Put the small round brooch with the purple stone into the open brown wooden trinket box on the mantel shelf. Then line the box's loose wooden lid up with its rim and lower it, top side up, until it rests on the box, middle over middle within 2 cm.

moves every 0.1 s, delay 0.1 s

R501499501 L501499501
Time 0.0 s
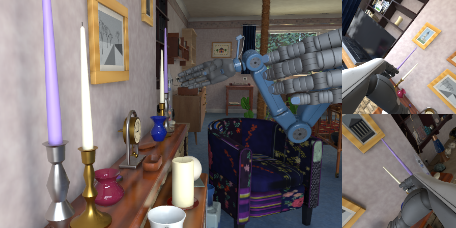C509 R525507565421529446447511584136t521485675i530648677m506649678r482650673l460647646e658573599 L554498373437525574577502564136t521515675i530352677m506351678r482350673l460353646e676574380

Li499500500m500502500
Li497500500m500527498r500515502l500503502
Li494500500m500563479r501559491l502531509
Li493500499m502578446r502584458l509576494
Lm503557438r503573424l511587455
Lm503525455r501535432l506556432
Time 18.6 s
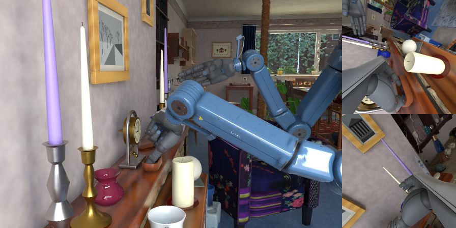C509 R525507565421529446447511584136t521485675i530648677m506649678r482650673l460647646e658573599 L485572476444582511484502401020t519463676i522408678m509437592r486440582l469441574e607560409

Lt501507500i499494500
Li499494500
Lt503506501m500501504r500501504l501502503
Lt502504501i500497500m500501513r500503512l501503511
L501502498t502499501i500502500m500501512r500502510l501503509
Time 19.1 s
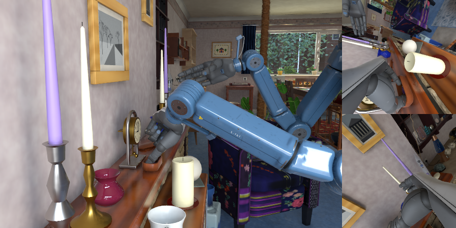C509 R525507565421529446447511584136t521485675i530648677m506649678r482650673l460647646e658573599 L485572476444582511484503401021t520464675i521406677m509438594r486441584l469442576e607560409

L501502495500499500500t502495500i501506499m500500504r500500503l501500503
L501502491500498500500t502493499i501508498m500500495r500500496l501499496
L501501489500498500500t502494499i501507499m500500495r500500496l501499496
L501499489500498500500t501504502i499493502m500500503r500500503l500500503
L501499489500497500500i499491502m499498505r500500503l500501505
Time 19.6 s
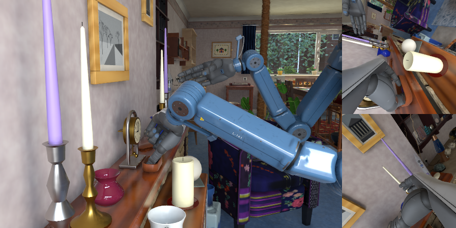C509 R525507565421529446447511584136t521485675i530648677m506649678r482650673l460647646e658573599 L485573472444582510486502401013t521459675i522411677m509438598r486443588l470443579e608560407

L501500489500497500500t501506502i499491502m499499505r500500503l500502504
L501500489500498500500t500501501i499500501m500500503r500500503l500501502
L501501490500498500500t500498500i500502500r500500502
L501501493t501493499i501508498m500500499r499500500l500499499
L501498497t501489498i501511497m500500495r500500496l501499496
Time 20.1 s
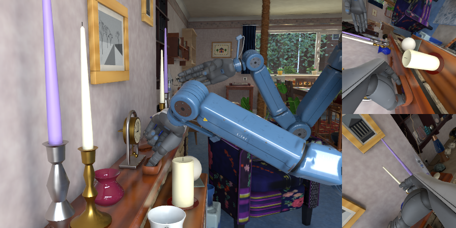C509 R525507565421529446447511584136t521485675i530648677m506649678r482650673l460647646e658573599 L485573467443582508490503401015t521458677i521406679m509438605r486443593l470445585e610561404

L500494499t501493499i501507499
L501490500t501493499i501506499m500500495r500500496l501499496
L502487500t500499500i500502500m500500496r500500496l501499496
L504481500t500508501i499496501m500500503r500500503l500500503
L505477500i499494501m500498505r500499505l499500504
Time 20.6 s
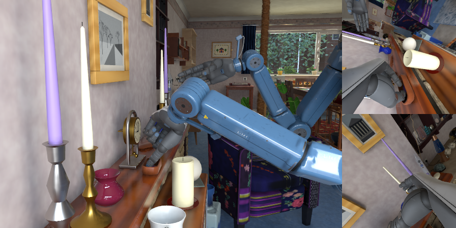C509 R525507565421529446447511584136t521485675i530648677m506649678r482650673l460647646e658573599 L485569466443582508490503400003t522451676i523414677m509438598r486443587l470443579e609559403

L508476500t500510501i499492501r500500506
L511478500m499500503l500500502
L512481501
L510486501m500501502l501501501
L506493500m500501501
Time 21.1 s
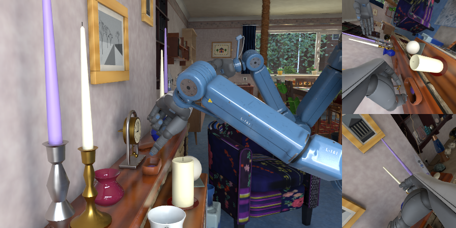C509 R525507565421529446447511584136t521485675i530648677m506649678r482650673l460647646e658573599 L490558466443582508490503400018t521462677i522406678m509438604r486443594l469444584e608558401

L503497500
hold
hold
L499500512500501501500e496501512
L498502525500502501500
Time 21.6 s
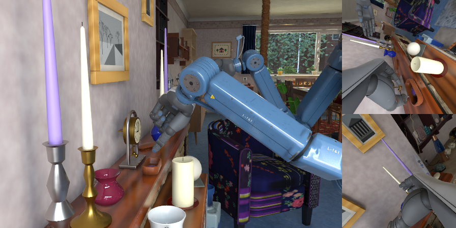C509 R525507565421529446447511584136t521485675i530648677m506649678r482650673l460647646e658573599 L490557467443582508490503401019t521462677i522406678m509438605r486443594l470445584e608558402

L497504542500503501500
L496505551499504502500
L495506558500505502500
L494505559500506502500e486498537
L492504558500506503500e485495539
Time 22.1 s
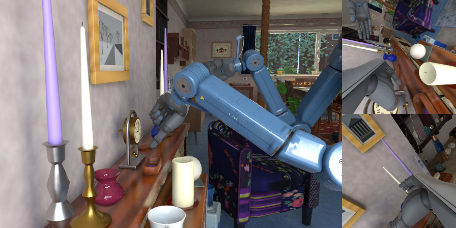C509 R525507565421529446447511584136t521485675i530648677m506649678r482650673l460647646e658573599 L487560493442581512483502402019t521462677i522406678m509438605r486443594l470445584e602558416

L491504558500507503500e484492538
L486503556500507503500e479484529
L483502555500507503500e471473516
L479502553501506502500e468467513
L477504550501505502500m499500500e469465516
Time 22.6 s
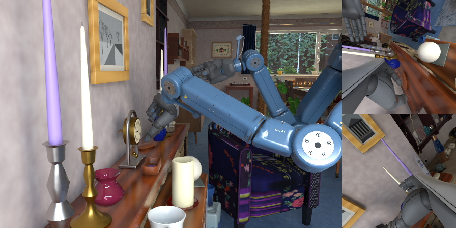C509 R525507565421529446447511584136t521485675i530648677m506649678r482650673l460647646e658573599 L479563522441579517472500404019t521462677i522406678m509438605r486443594l470445584e590547429

L478507543501504502500e476471524
L480507533501503502500
L484508523502503502500i500499500
L488508514
L494506506i501499500
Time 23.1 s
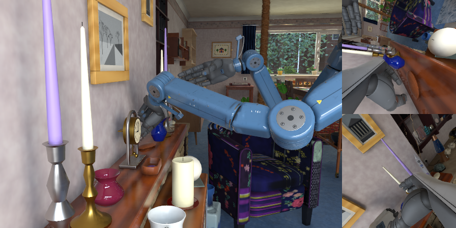C509 R525507565421529446447511584136t521485675i530648677m506649678r482650673l460647646e658573599 L469567538441578520467500406019t521462677i522406678m508438605r486443594l470445584e582537441

Lm499500500
L501499499
hold
Lm499500500
hold
Lm499500500
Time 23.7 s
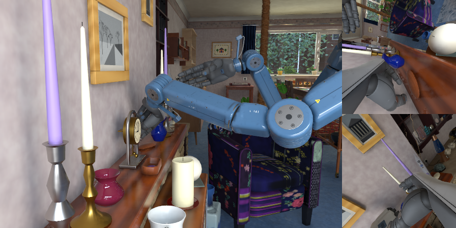C509 R525507565421529446447511584136t521485675i530648677m506649678r482650673l460647646e658573599 L469568539440578521467500406019t521462677i524406678m507438606r486443594l470445584e582537441

Li501500500
Lm499500500
hold
Li501500500m499500500
hold
L500500499m499500500
L500502499
L499503500500501500500
L499504501i500499500m499500500
L499503501500501500500
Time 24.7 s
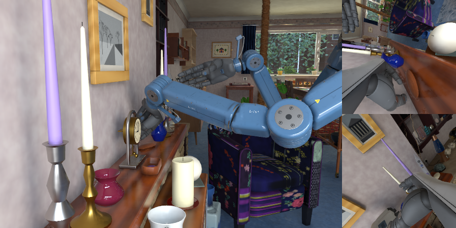C509 R525507565421529446447511584136t521485675i530648677m506649678r482650673l460647646e658573599 L468569539441578521466500406019t521462677i526406678m505438606r486443594l470445584e582537442

L500504501i501499500
L500504500500501500500m499500500
L500505500
L500505500
L501505500m499500500
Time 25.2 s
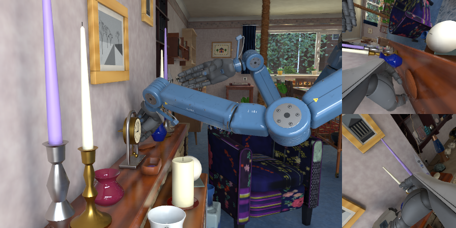C509 R525507565421529446447511584136t521485675i530648677m506649678r482650673l460647646e658573599 L467571539441578522465500406019t521462677i528405678m504438606r486443594l470445584e582536443

L501504499
L501504499
L500504499i501500500m499500500
L501499499i500500501
Li499499500m498500500
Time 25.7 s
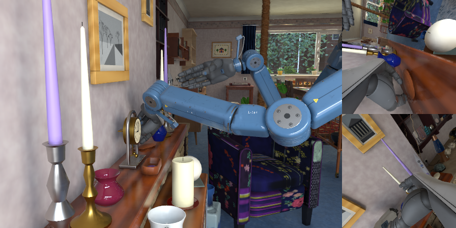C509 R525507565421529446447511584136t521485675i530648677m506649678r482650673l460647646e658573599 L467573540441578522465500406019t521462677i528406678m504438606r486443594l470445584e582537444

hold
Li498500500
Li497500500m498500500
hold
Li497500500m498500500
Li496500500
L500499499i495500500
Li495500499
L501498500i494500499m498499501
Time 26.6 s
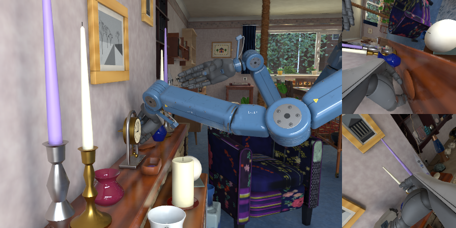C509 R525507565421529446447511584136t521485675i530648677m506649678r482650673l460647646e658573599 L467573539441578522465500406018t521462677i527405679m502439604r486443594l470445584e582537444

Li497500499
Li502499500
L501499499i504500500
L502499498501500500500
L503500497502500500500
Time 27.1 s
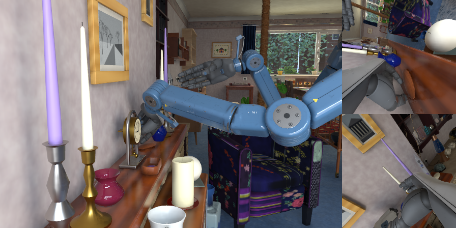C509 R525507565421529446447511584136t521485675i530648677m506649678r482650673l460647646e658573599 L467573540441578522465500406019t521462677i530405678m501439605r486443594l470445584e582537443

L506501496503500499500i499501500r499500500
L510501496503499499500i497501500
L514501496502498499500i496501500
L516500496501498500500i496501500
L517499496500498500500t500498500i495497500m502499501
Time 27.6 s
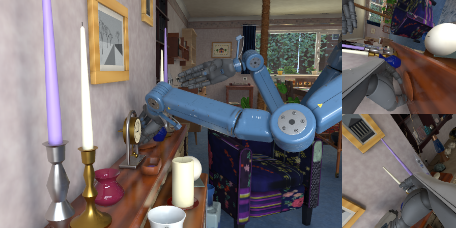C509 R525507565421529446447511584136t521485675i530648677m506649678r482650673l460647646e658573599 L471573538442578524467504406019t521462677i529404678m501439605r485443594l469445584e586542439

L518500495500498500500t500494499i497501499m503499499r500500498l501500499
L518499496500498500500t501492498i498505498m504500496r500500496l501499496
L518500496500498500500t501492498i499507498m503501495e507508488
L515499496500498500500i499506499m503500495r501500496l501499496e503503485
L512500496t500497499i498504499m502500495r501499496l501499497e500499486
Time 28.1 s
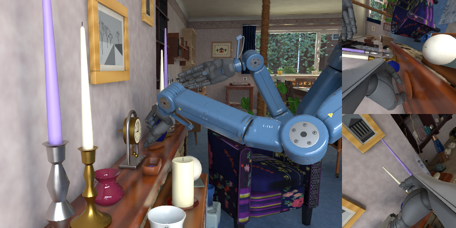C509 R525507565421529446447511584136t521485675i530648677m506649678r482650673l460647646e658573599 L480573536440577522471504404009t522454675i526407677m505440600r485443590l470444581e590548432

L507496498m502500496r500499496l501499497e498497492
L503490499t500502500i498499500m501500496r500499496l500499497e496495497
L503482497t500504501i498497501m501499496r500499496l500499497
L505477492t500510502i499496502m500500505r500500504l500501504
L507477486500499499500i499497501m500500506r500501505
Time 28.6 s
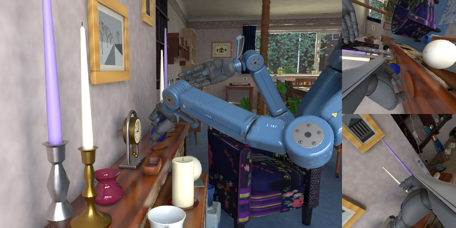C509 R525507565421529446447511584136t521485675i530648677m506649678r482650673l460647646e658573599 L483569535440577521471504404010t522455675i523408677m508439593r486442585l469442576e589546427

L509480482i499498501m500500506
L508485483i498500500m501500503r500500503l500500502
L506491486m501500503r500500503l500500502
L503495492m501500503r500500503l500500502
Lm500500503
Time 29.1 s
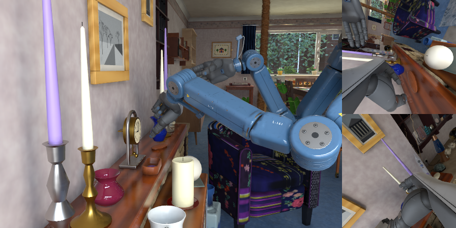C509 R525507565421529446447511584136t521485675i530648677m506649678r482650673l460647646e658573599 L486561527440578521472504404018t522462676i522404678m509440601r486443592l469443583e590546421

Lm500499503r500500501l501501501
Ll501501501
Lm500499502
Lt500502501i500497501
Lt499514503i499488502
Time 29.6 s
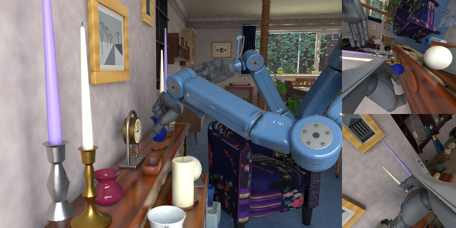C509 R525507565421529446447511584136t521485675i530648677m506649678r482650673l460647646e658573599 L486561527441578521472504404019t522463676i521404678m509439604r486443594l470444584e590546421

Lt500527503i499467502
Lt500542500i499462500m500499501
Lt500540496i500466497
Lt500527496i501481497
Li501488497
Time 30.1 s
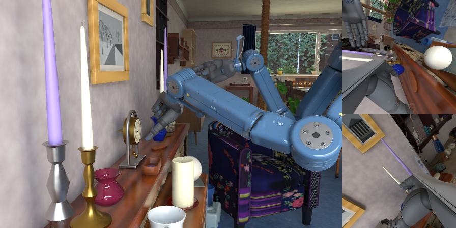C509 R525507565421529446447511584136t521485675i530648677m506649678r482650673l460647646e658573599 L486561527441578521472504404092t521511676i521358678m509438605r486443594l470444584e590546421

Lt500504499i501493498
hold
Lt500497501i500501500
L502499498501498499500t500492501i500504501
L502499496502495496500t500489501i500507500
L503499494503492493500t500488500i500506499
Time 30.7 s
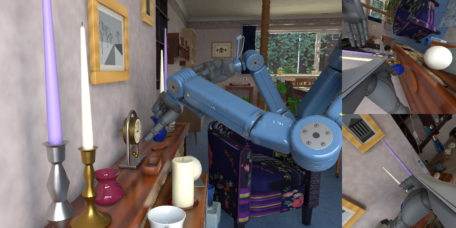C509 R525507565421529446447511584136t521485675i530648677m506649678r482650673l460647646e658573599 L486561527441578520474505404089t521510677i522361679m509438606r486443594l470444584e590546420

L503499494505488489500t500489500i500508499
L503499495506486487500t500489500i500508499
L501499497506485487500t500489500i500510500
L501500500505485487500t500489500i500510500
L501502502505485487500t500489500i500511500
